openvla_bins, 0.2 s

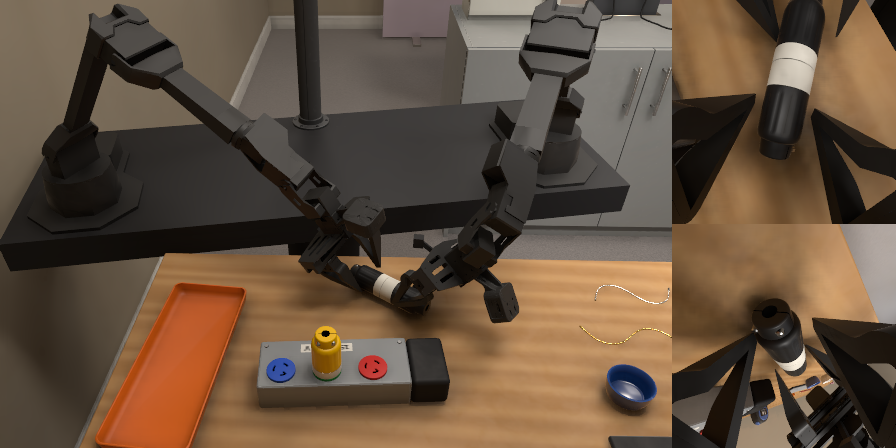R 50 82 918, 54 74 40, 58 -67 46, 54. L 114 112 881, -54 58 61, 59 -25 76, 54. Camera 644, -1 -80 -60

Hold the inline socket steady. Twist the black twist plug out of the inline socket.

128 128 128 128 128 127 126 128 128 128 128 128 128 126
